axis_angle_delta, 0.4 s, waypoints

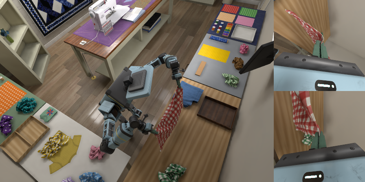R 534 -272 419, 74 20 -64, 61 17 77, 2. L 536 217 416, 54 -54 -64, 45 -46 77, 2. Base. Camera 681 -645 1576, -33 46 -82, 87 49 -8

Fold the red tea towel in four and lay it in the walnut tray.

right position: 0.0 -0.1 0.0; rotation: 0.97 -0.17 -0.16 0.3; gripper: 0.1
left position: -0.1 0.1 0.0; rotation: -0.77 -0.64 0.01 0.6; gripper: 0.2
base: -8.4 -0.1 0.2
